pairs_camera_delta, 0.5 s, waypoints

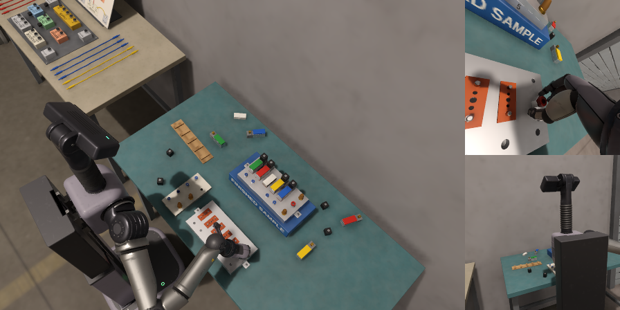R 29 386 1433, -6 51 86, 100 2 5, 18, tips 13 18 104, 12 60 105, 5 36 62, -9 34 55. Base. Camera 2323, 4 -51 -86

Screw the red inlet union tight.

position x=+3 y=+2 z=-3 rotation rx=+2.5 ry=-34.1 rz=-60.2 grip=-1 thumb thumb_x=+0 thumb_y=+0 thumb_z=+0 index index_x=+0 index_y=-1 index_z=+0 middle middle_x=-1 middle_y=+0 middle_z=+0 ring ring_x=+0 ring_y=+0 ring_z=+0 | base forward=+0 left=+0 turn_left=+0.0
